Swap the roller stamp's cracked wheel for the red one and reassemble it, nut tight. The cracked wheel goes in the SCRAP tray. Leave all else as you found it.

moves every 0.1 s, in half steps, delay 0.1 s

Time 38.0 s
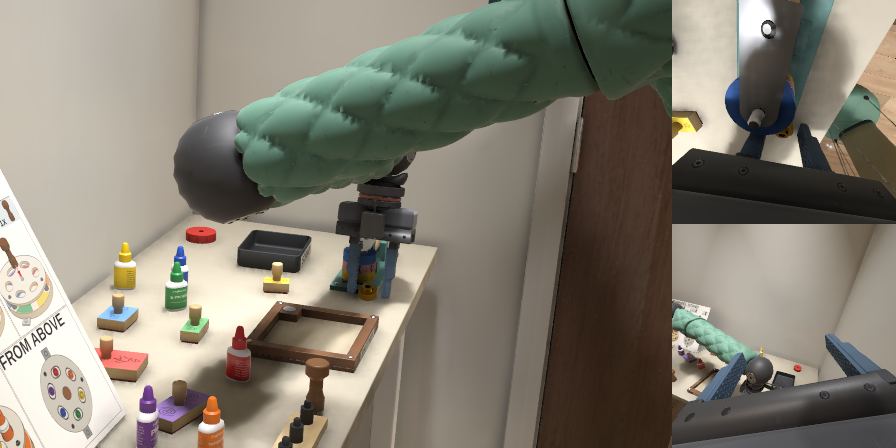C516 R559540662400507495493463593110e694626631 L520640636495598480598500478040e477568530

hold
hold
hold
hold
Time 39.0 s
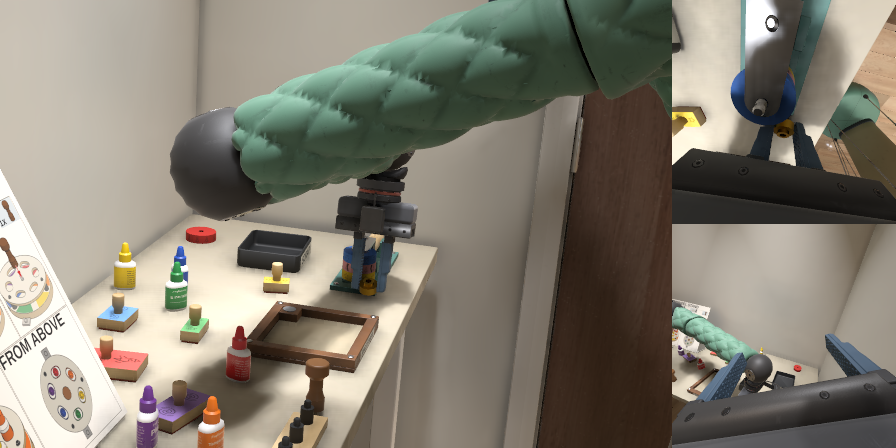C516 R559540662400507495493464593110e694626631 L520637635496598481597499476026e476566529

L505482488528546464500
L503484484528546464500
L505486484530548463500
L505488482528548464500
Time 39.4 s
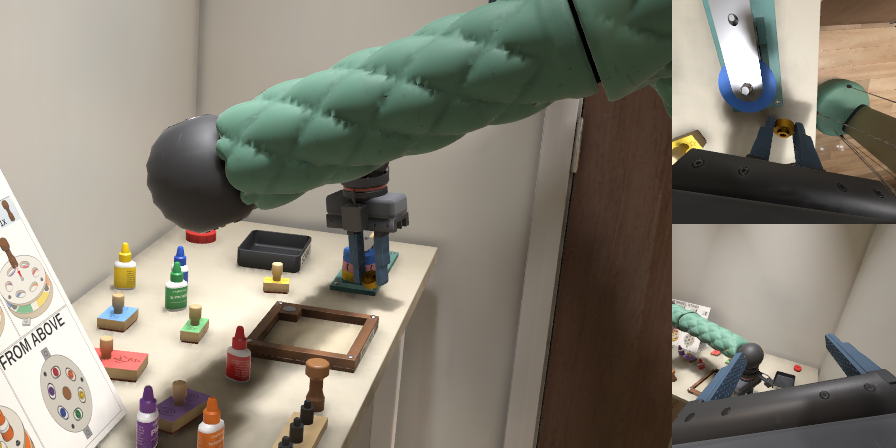C516 R559540662400507495493463593110e694626631 L520634633517599497583484446026e472566516

L506492479528548464500
L506492479528548464500
L508494479528548464500
L505494477528546464500
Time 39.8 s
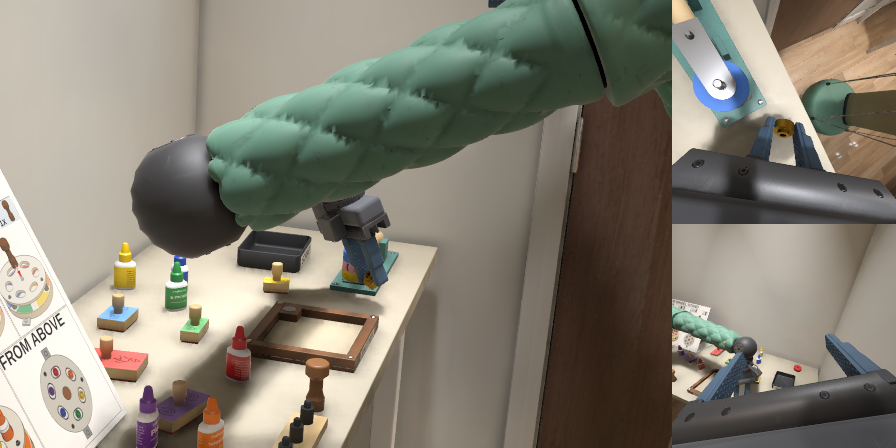C516 R559540662400507495493463593110e694626631 L521632630542590506554480418026e472569504

L505496477527546464500
L506500479528548464500
L508504485528550464500
L507512489524542469500
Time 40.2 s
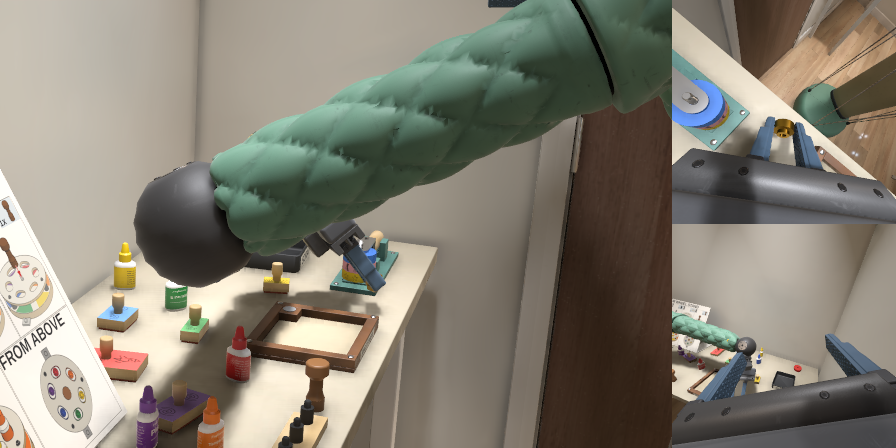C516 R559540662400507495493463593110e694626631 L522632626566575504519488403026e474574498

L506514494516528478500
L503518495509516489500
L503518497
L502514499
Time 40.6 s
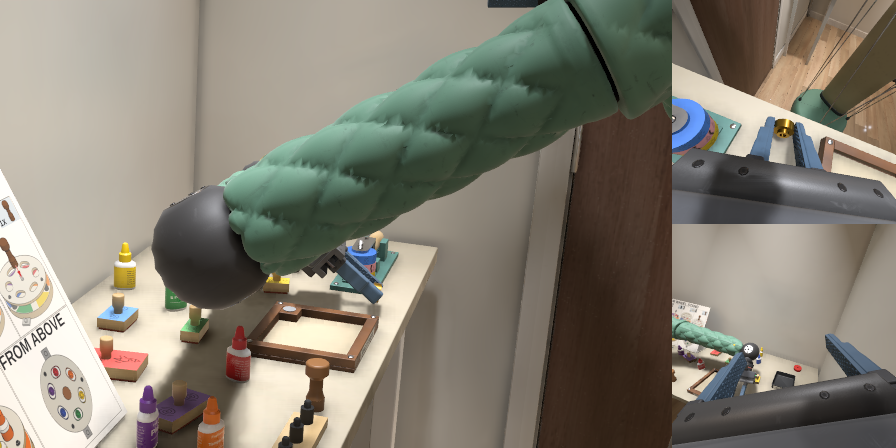C516 R559540662400507495493463593110e694626631 L523635624578563497496499400026e478580501

hold
hold
L501498497
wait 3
L503498501
hold
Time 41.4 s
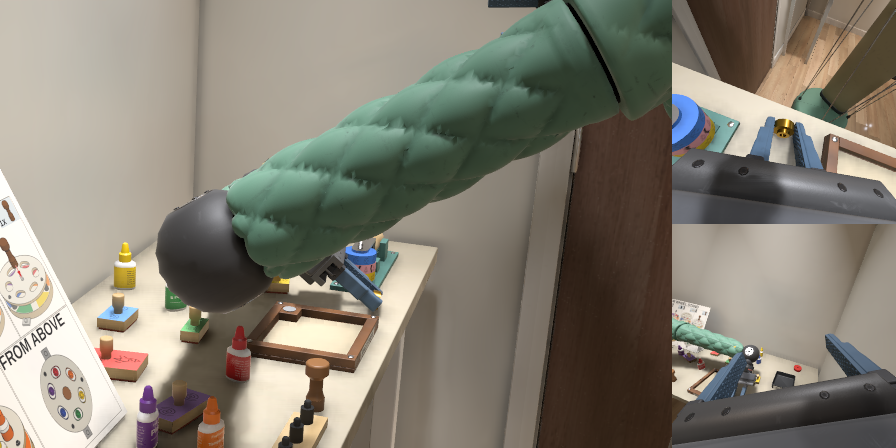C516 R559540662400507495493463593110e694626631 L523638624578563496496500400026e478581501

hold
hold
L501496497500500500522
hold
hold
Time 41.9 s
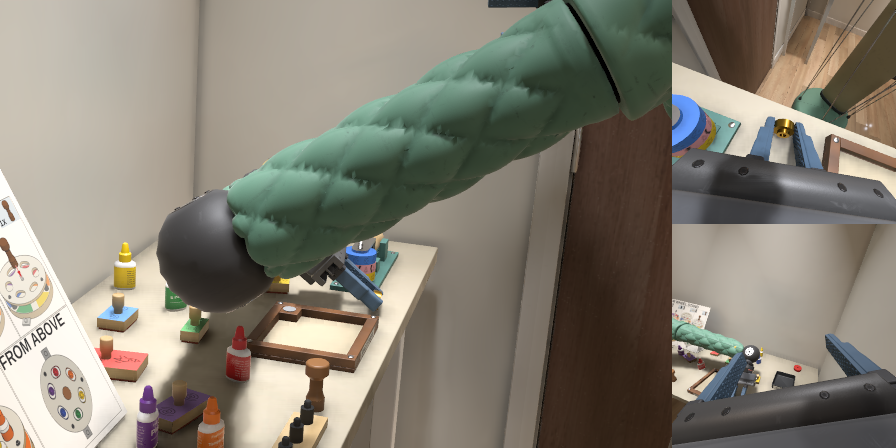C516 R559540662400507495493463593110e694626631 L523638624578563496496500400026e478581501

hold
L502496499501500502500
L502490499502500518500
L499482498501500537500
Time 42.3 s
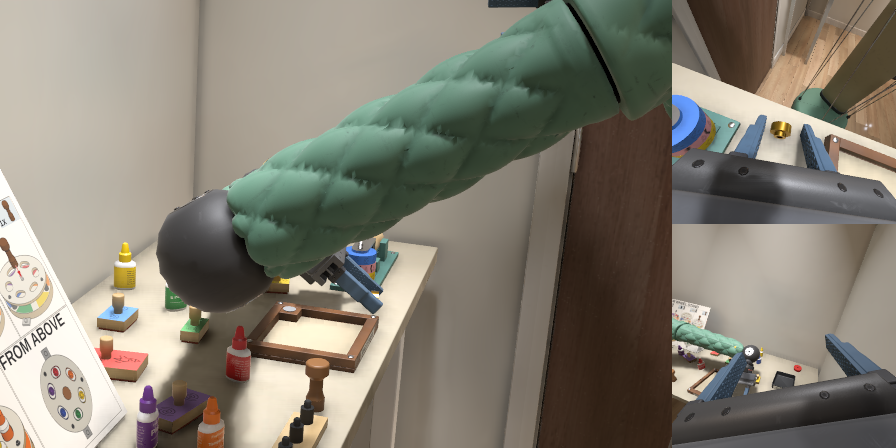C516 R559540662400507495493463593110e694626631 L523638624577563496496500400048e478581501

L499480498501500550500
L499486498503500556500
L499490498503500562500
L498494501503500562500
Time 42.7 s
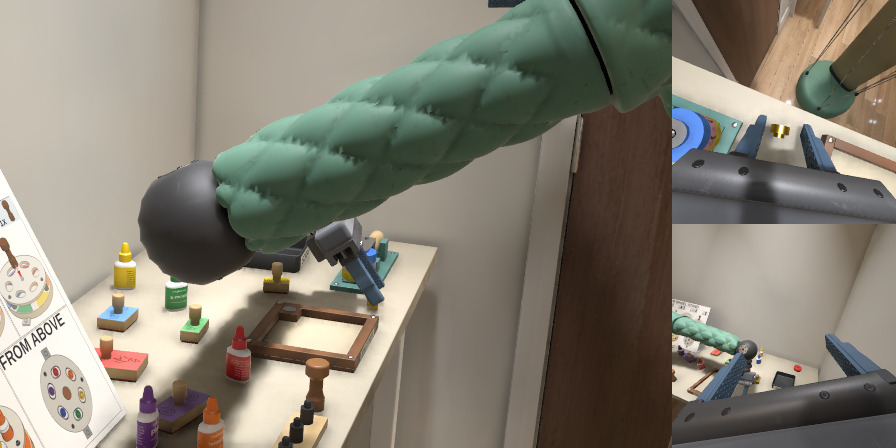C516 R559540662400507495493463593110e694626631 L523635624554584498496500400048e473573502

L500496500503500562500
L500498500502500560500
L499500498501500563500
L497500499500500561500
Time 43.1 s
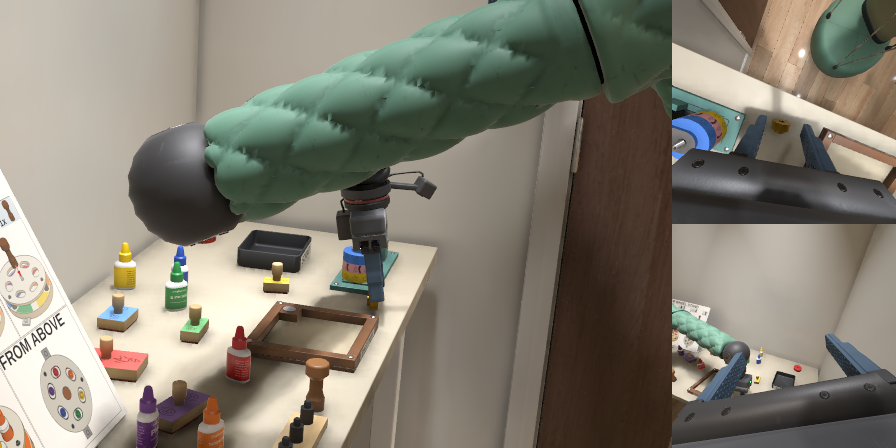C516 R559540662400507495493463593110e694626631 L522635624513599500496500400048e470566507

L499502498500502561500
L497502499502500560500e515502562
L500504500502500560500
L502506499503500556500e517490572
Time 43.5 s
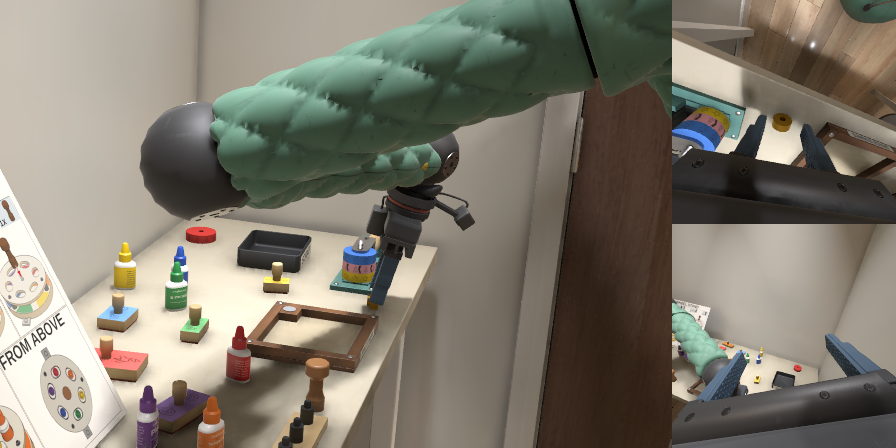C516 R559540662400507495493463593110e694626631 L522636624471596501496500400048e472564518

L501512497502500539500e510478564
L499516496501500523500e506480544
L499512496499500511500
hold
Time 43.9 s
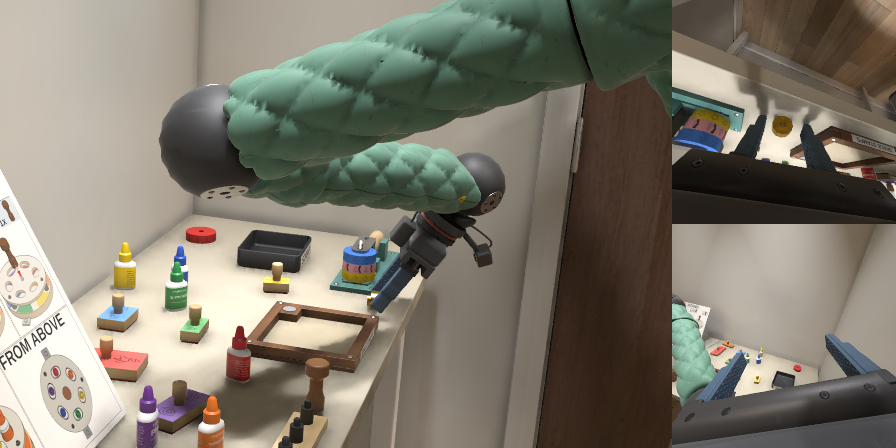C516 R559540662400507495493464593110e694626631 L522638624444583503496500400048e474561530

hold
L501498497
hold
hold
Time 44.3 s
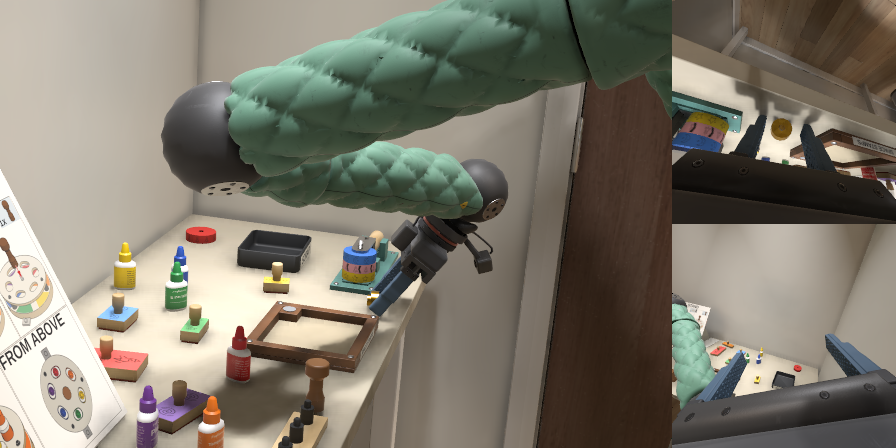C516 R559540662400507495493463593110e694626631 L522639624443582502496500400048e474561531

L499498498500500500460
L499498498500500500460
L501498497500500500460
L501496497500500500460
L501496497500500500474
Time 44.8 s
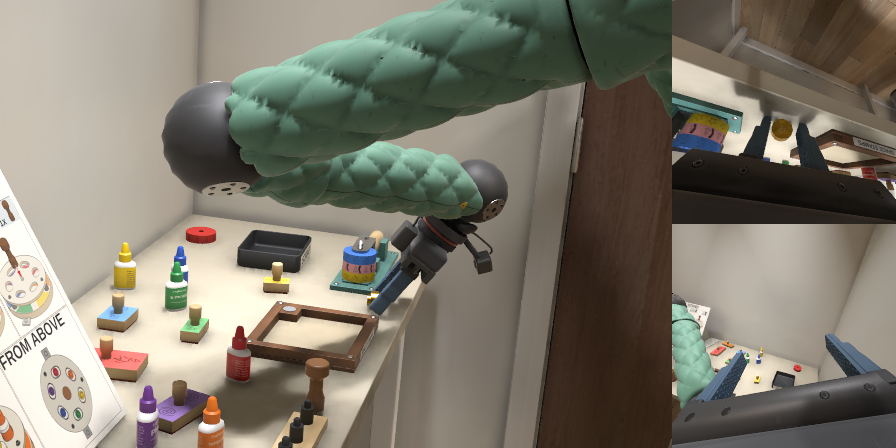C516 R559540662400507495493464593110e694626631 L522639625443582502496500400026e474561531

hold
L499492498500500494500e493488498
L499484498500500481500e484474488
L499478498499500465500
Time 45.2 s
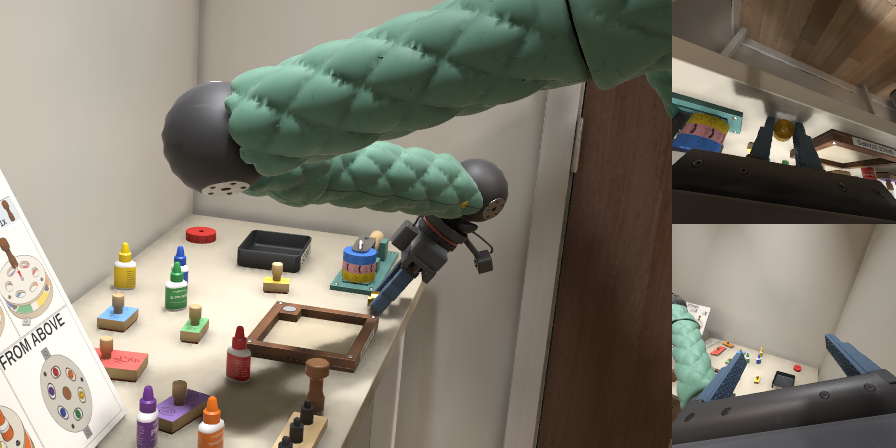C516 R559540662400507495493464593110e694626631 L522639624444583502496500400026e474560531

L501482496499500450500
L501488496499500444500
L499490496498500440500
L501492497498500442500
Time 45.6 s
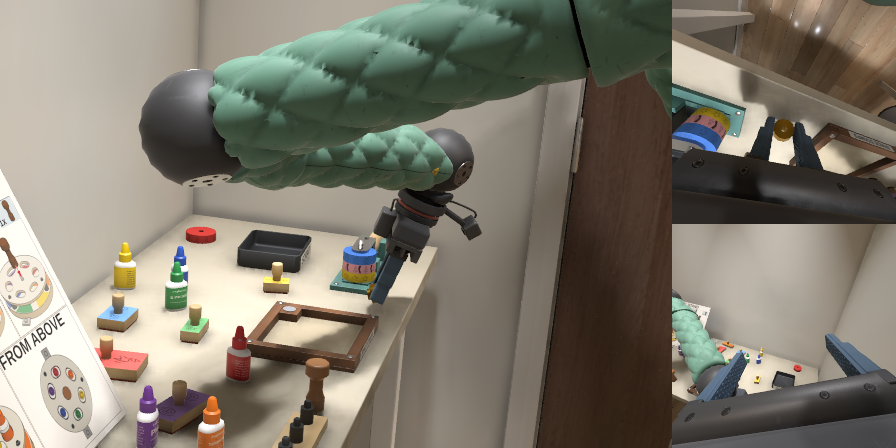C516 R559540662400507495493463593110e694626631 L522636624471596501496500400026e469556521

L501492497498500440500
L502494499498500440500
L503496497498500440500
L504498499500500441500
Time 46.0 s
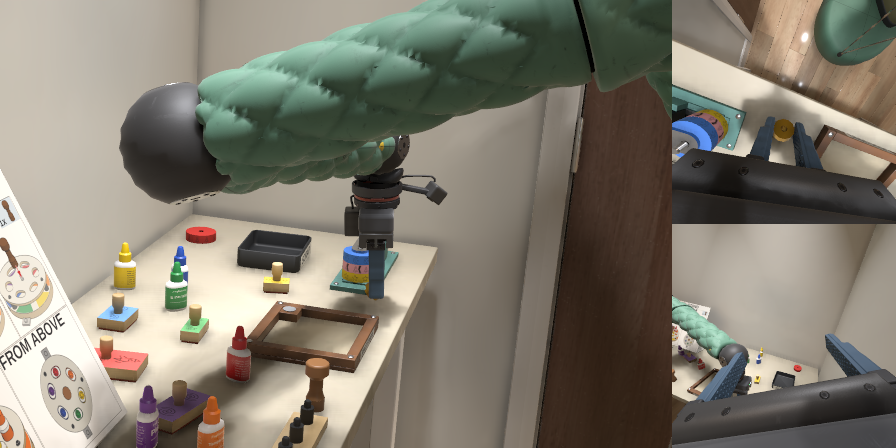C516 R559540662400507495493463593110e694626631 L522635624513599499495499400026e467558510

L501498497500498441500
L502498499498498442500
L504498499498500440500
L504502499498500448500
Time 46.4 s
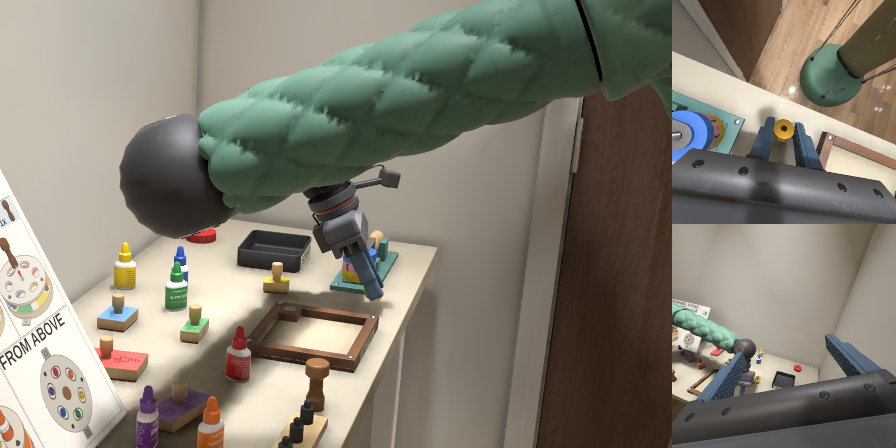C516 R559540662400507495493463593110e694626631 L522635624552585498496500400026e469565503

L503506497498500461500
L504510499499500475500
L502514499500500485500
L501512497
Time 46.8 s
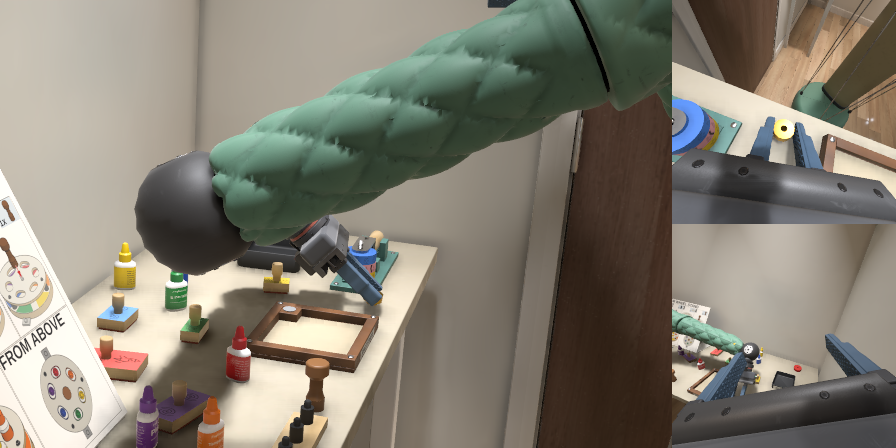C516 R559540662400507495493463593110e694626631 L522636624575566497496500400026e473573503

L501506497
hold
hold
hold
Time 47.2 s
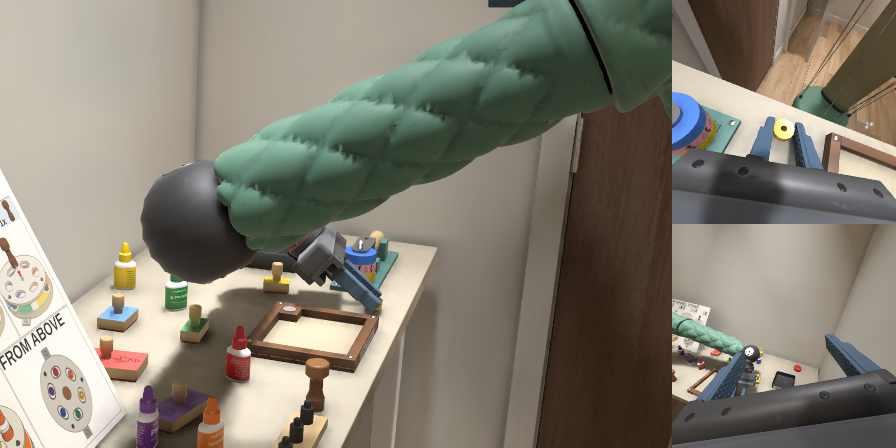C516 R559540662400507495493463593110e694626631 L522638624576564497496500400026e474574503

L502496499500500500514
hold
hold
L501498497
L501490497
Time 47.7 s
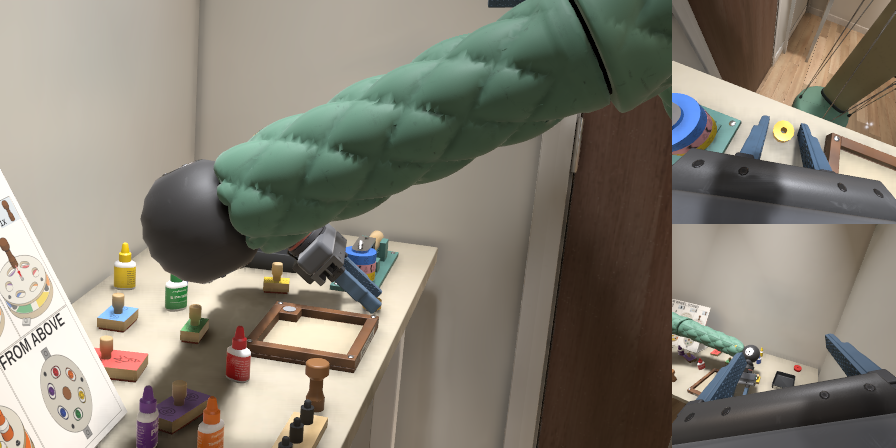C516 R559540662400507495493463593110e694626631 L523638624577564497496500400040e474574503

L501478497
L499458503497486503500
L499442511493462511500
L496432520488444516500
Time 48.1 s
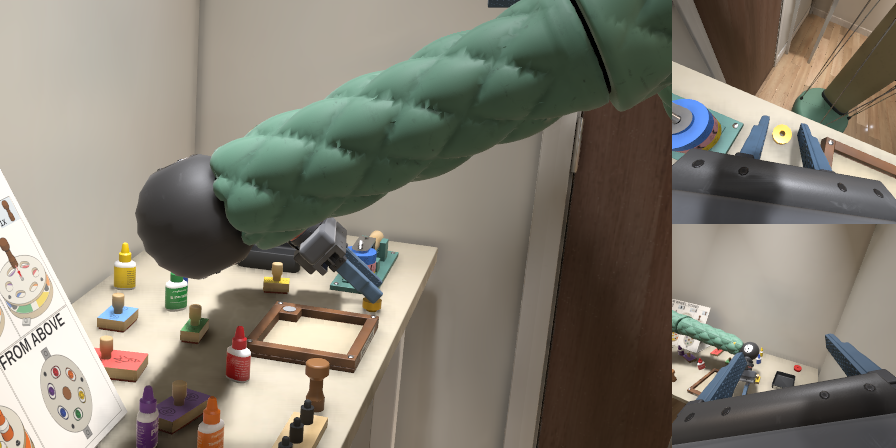C516 R559540662400507495493463593110e694626631 L522633625576565500502498400040e473573501

L497430530487436519500
L495440545486436517500
L496454560486436517500
L495470571485436517500
